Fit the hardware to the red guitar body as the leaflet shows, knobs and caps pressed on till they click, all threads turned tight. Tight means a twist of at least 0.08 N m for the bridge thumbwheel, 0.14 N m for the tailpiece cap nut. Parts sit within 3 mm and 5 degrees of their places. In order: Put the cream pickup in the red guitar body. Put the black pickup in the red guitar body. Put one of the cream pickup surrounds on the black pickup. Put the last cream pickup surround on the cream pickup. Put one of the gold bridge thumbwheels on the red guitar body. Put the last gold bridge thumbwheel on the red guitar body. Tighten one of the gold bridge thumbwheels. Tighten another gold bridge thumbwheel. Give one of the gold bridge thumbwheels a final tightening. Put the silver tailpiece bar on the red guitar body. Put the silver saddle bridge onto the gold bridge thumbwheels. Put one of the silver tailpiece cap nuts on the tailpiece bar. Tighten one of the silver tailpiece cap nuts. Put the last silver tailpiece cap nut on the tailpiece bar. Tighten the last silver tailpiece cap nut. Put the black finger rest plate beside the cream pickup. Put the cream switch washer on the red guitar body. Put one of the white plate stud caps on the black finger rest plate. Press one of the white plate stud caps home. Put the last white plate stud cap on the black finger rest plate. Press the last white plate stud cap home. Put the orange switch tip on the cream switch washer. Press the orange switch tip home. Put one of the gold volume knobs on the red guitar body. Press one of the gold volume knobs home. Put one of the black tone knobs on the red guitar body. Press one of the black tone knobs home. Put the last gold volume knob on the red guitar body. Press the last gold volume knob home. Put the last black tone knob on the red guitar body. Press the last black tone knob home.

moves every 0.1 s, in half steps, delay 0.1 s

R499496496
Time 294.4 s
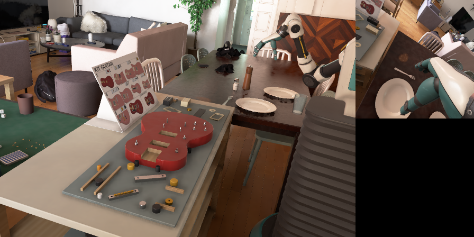C524 R627583670500600500413500549096t515488623i521606624m504606625r487607622l472604602e692600648

hold
Ri501500500r500489501l500498501
Ri502500500m501500500r500458494l502476507
Ri502500500m502500500r502437467l506446496
Rm502500500r503451448l507440468
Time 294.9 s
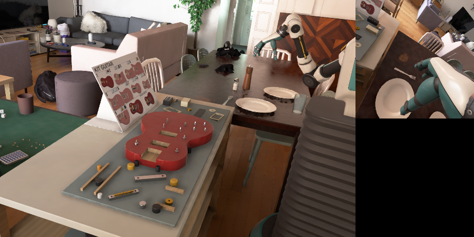C524 R627583670500600500413500549096t515488623i523605624m505606625r487575619l473588608e692600648

Rr502479458l505463455
Rl501490466
hold
Rr500500498l500502495
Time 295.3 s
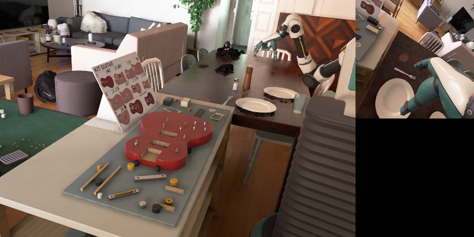C524 R627583670500600500413500549096t515488623i523606624m506606625r490539570l478538564e692600648

R500492498r500500498l500501497
R502480498r500500498l501500498e508482501
R501466496r500500498e508468499
R501450496502500502500e507456495
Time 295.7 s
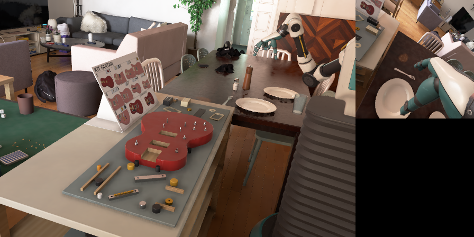C524 R627581670500600500413500549096t515488623i523606624m506606625r490539568l479539560e692600648

R501444496e501450496
R500440498r500501499e497448496
R500444498e499448496
R499450496e503450495
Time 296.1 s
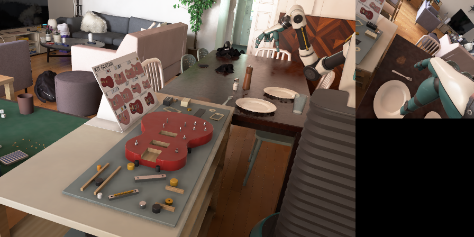C524 R627570670499600500413499549096t515488623i523606624m506606625r490540567l479539560e690590647

R499450496500500500500e506450497
R499452496e506452497
R500452498e506454497
R500458498e508456497
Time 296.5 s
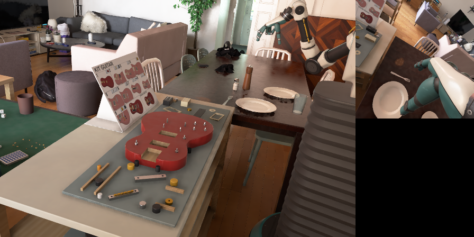C524 R627561670499600500413499549096t515488623i523606624m506606625r490540567l479539560e690581645

R497456496e506456497
R497452496e506454497
R499450496500500500500e506450499
R500458498e512454500
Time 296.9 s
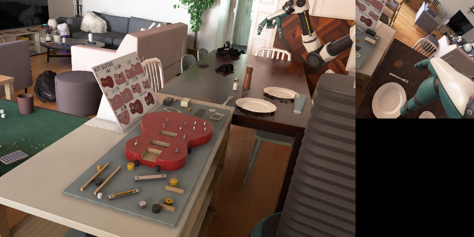C524 R627552670499600500413499549096t515488623i523606624m506606625r490540567l479539560e689572644

R499472496e518466499
hold
hold
hold
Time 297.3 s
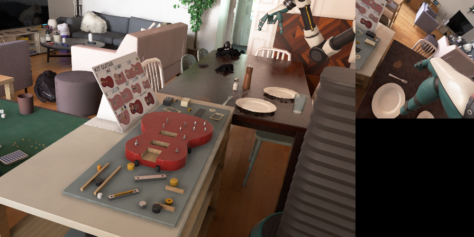C524 R627548670499600500413499549096t515488623i523606624m506606625r490540567l479539560e690565643

R500494498
hold
hold
B501501503
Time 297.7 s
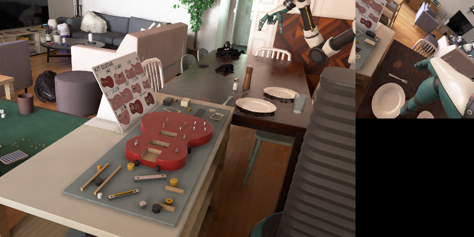C524 R627548670499600500413499549096t515488623i523606624m506606625r490540567l479539560e690566643

B504504513
B508508527
B512512541
B516516552
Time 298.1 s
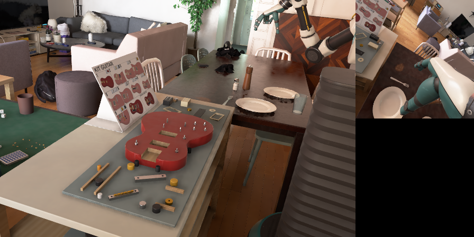C524 R618548665499600500410499544096t515488623i523606624m506606625r490540567l479539560e684566643

B519519562
B521521570
B521522573
B521523574
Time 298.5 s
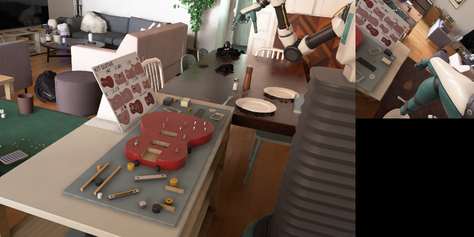C524 R582548646499600500403499526096t515488623i523606624m506606625r490540567l479539560e654566636

B521523573
B520521567
B518519560
B514515550
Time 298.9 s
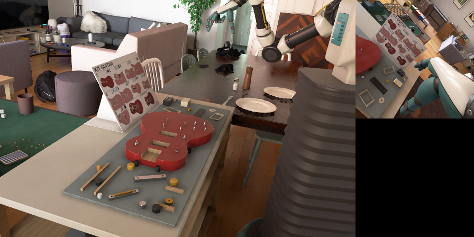C524 R550548617500600500400500505096t515488623i523606624m506606625r490540567l479539560e622566623

B511511538
B507507524
hold
hold
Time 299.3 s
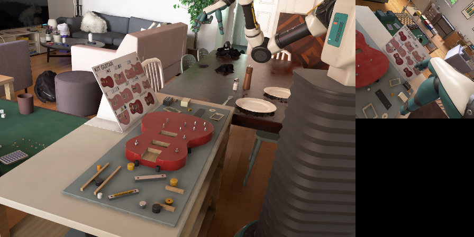C524 R537548601500600500400500495096t515488623i523606624m506606625r490540567l479539560e607565613

hold
hold
hold
hold
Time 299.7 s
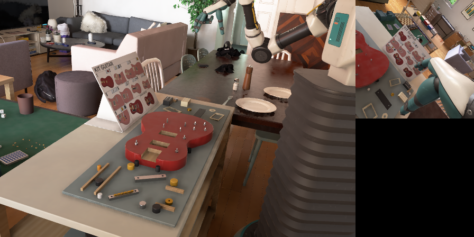C524 R538548602499600499400499495096t515488623i523606624m506606625r490540567l479539560e606565613

hold
hold
hold
hold
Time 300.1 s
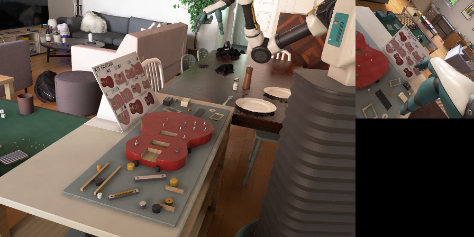C524 R538548601499600500400499495096t515488623i523606624m506606625r490540567l479539560e606566612

R501502494
R497518490
R494540485498498500500
R493564481
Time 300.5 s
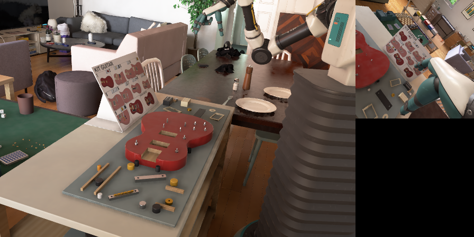C524 R537551601499600499400499495096t515488623i523606624m506606625r490540567l479539560e606567611

R495586477498496500500
R498602474
R506616473
R514618474500498500500
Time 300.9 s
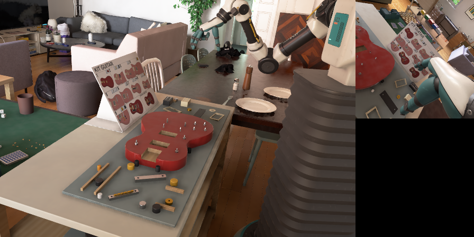C524 R536569596499600498400499493096t515488623i523606624m506606625r490540567l479539560e614576607

R523616477
R527610480502498500500
R532598483
R530580486504500499500
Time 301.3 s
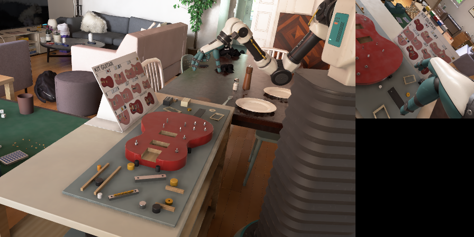C524 R540592592500600498400500492096t515488623i523606624m506606625r490540567l479539560e628588600

R527558488
R517536492
hold
R502502498
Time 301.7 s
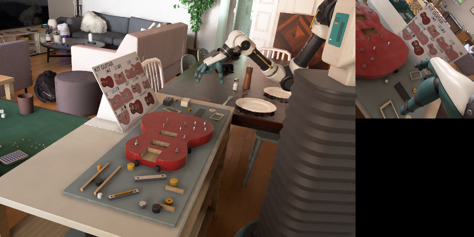C524 R545603591500600500400500492096t515488623i523606624m506606625r490540567l479539560e638592595

hold
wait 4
R501494496
hold
R501494496
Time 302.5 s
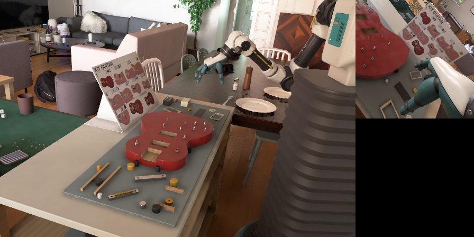C524 R545603591500600500400500492096t515488623i523606624m506606625r490540567l479539560e639593595

hold
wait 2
R495504507500502500500t500508501i500489501m500492500
R487510520502504500500t500512501i500485501m500488500
R478522542502510500500t500514501i500487500m500488500
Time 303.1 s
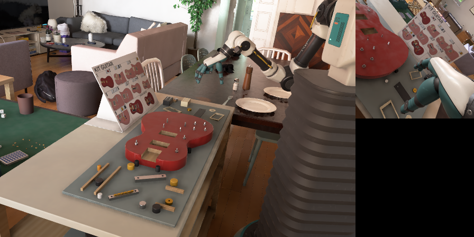C524 R544603591500600500400500493092t515493624i523598626m506601625r490540567l479539560e639592595

R470530557500514502500t500512500i501489500m500488500
R462540572500518502500t500513500i501495500m500488500
R457544581500518500500t500506500i500495500m500489500
R455546585500520500500t500505500i500495500m500495500
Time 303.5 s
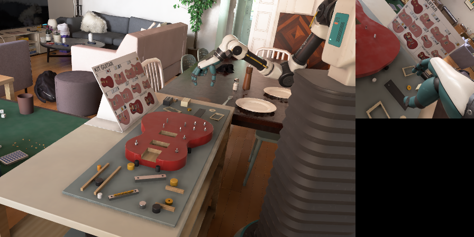C524 R538610604500600500400500503061t515509624i524585625m506585625r490540567l479539560e638590602

R455546585500520502500t500504500i500497500r500500499
R455546585502522502500t501517498i499492499m500494498r500500497l500501498
R453546585502522502500t500505500i500497500m500496500r500500499l500500499
R455552583502520502500t500496500i500501500m500500501r500500501l500500501
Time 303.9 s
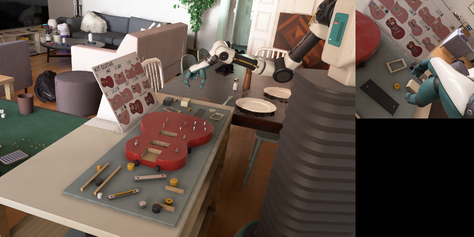C524 R529620621500600500401500516044t516520624i523578625m506579624r490540565l479539559e632586606

R458556579502518502500m500503501l500500501
R466562563502516502500t500495500i500502500
R476562544502512502500
R487552522
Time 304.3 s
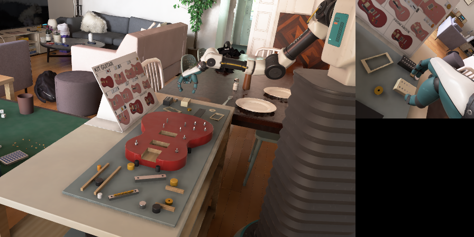C524 R521633636500600500404500528053t515513624i524581625m506581625r490540566l479539560e622582605

R495536509
R500518500
R502504498500502500500
hold
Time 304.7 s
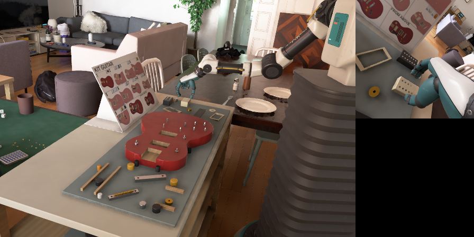C524 R520640639500600500404500530053t515513624i524581625m506581625r490540566l479539560e618581603

hold
hold
R506510501500496502500
R508524503500494502500
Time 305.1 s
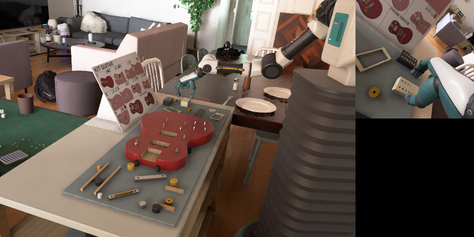C524 R520640639500600500405500530053t515513624i524581625m506581625r490540566l479539560e617581603

R509540505
R504544499500498500500
R502538498
R502526498
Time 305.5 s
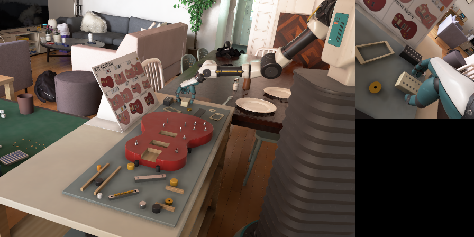C524 R521648640500600500404500527053t515513624i524581625m506581625r490540566l479539560e616581602

R502516498
R506518497
hold
Rt500502500
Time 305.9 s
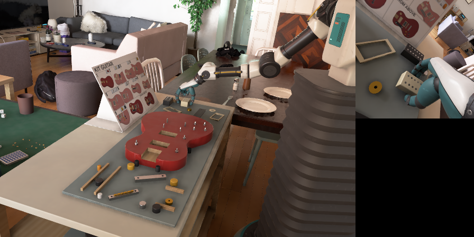C524 R520649640499600500404499527054t515511624i524581625m506580625r490540566l479539560e614580600

Rt500502501m501502501
Rt500503501
hold
R505514495m500503500
R505504495t499504500
R505490495500500500500m500503501
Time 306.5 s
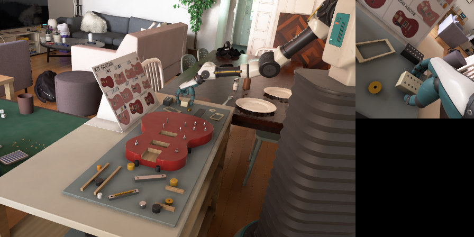C524 R521649640500600500404500528054t516512625i524581625m507580625r490540566l479539560e613580600

R504470497
R502456498t500501500
R504456497t500499500m500499500
R504470497t500498500m500498499
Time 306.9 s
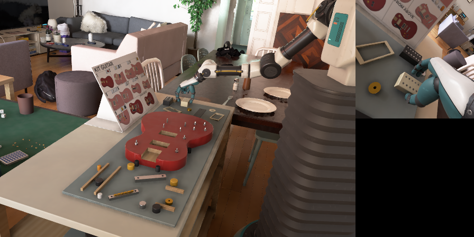C524 R521646640500600500404500528052t515515625i524581625m507583626r490540566l479539560e616581602

hold
R502494498
hold
hold
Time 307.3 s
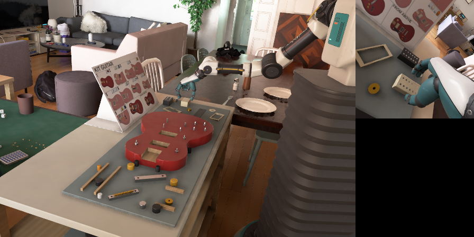C524 R521642640500600500404500528053t515513625i524581625m507581625r490540566l479539560e618581603

R503486495
R505478493
R505472493
R505474495
